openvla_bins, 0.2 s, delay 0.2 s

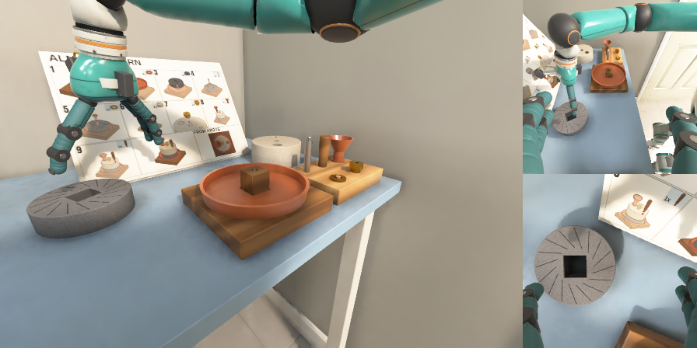R -250 -41 383, -20 86 48, 39 -37 84, 126, tips 0 -84 140, 12 83 141, -12 83 141. L -303 -169 78, 67 34 66, 58 30 -75, 126, tips 0 75 145, 12 -74 147, -12 -74 147. Base. Head -31 22. Camera 1003, 0 -93 -37

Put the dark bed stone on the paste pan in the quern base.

122 140 124 125 125 125 255 128 128 128 128 128 128 128 128 128 128 128 128 128 128 128 255 128 128 128 128 128 128 128 128 128 128 128 128 128 128
